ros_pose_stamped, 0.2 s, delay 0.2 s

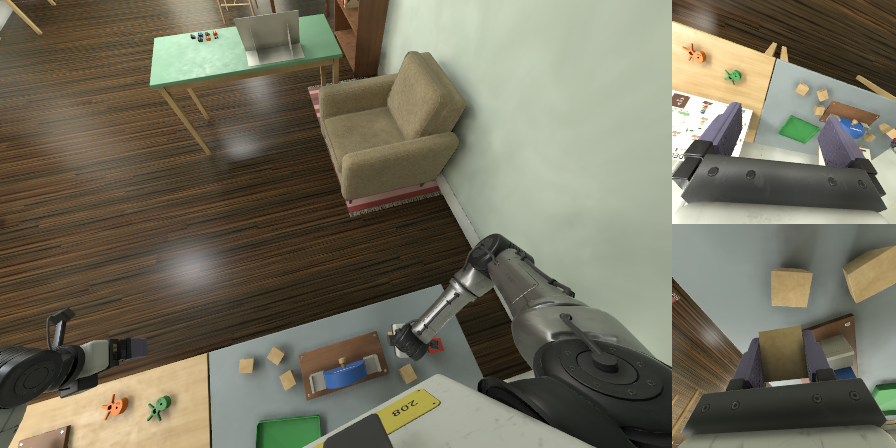R 86 -207 105, 0 0 -100, -94 35 0, 43. L 342 450 437, 0 0 -100, 0 -100 0, 94. Base. Camera 215 -23 1009, 38 -16 -91, -39 -92 0
right_pose: {position: {x: 0.0862, y: -0.2068, z: 0.1054}, orientation: {x: 0.569, y: -0.822, z: 0.002, w: 0.001}}
right_gripper: {position: 0.0434}
left_pose: {position: {x: 0.3416, y: 0.4499, z: 0.4366}, orientation: {x: 1.000, y: 0.000, z: 0.000, w: 0.000}}
left_gripper: {position: 0.0940}
base: {forward: 0.0000, left: 0.0000, turn_left: 0.000}

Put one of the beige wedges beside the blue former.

right_pose: {position: {x: 0.0593, y: -0.1396, z: 0.1216}, orientation: {x: 0.615, y: -0.763, z: -0.125, w: -0.156}}
right_gripper: {position: 0.0338}
left_pose: {position: {x: 0.3415, y: 0.4500, z: 0.4366}, orientation: {x: 1.000, y: 0.000, z: 0.000, w: 0.000}}
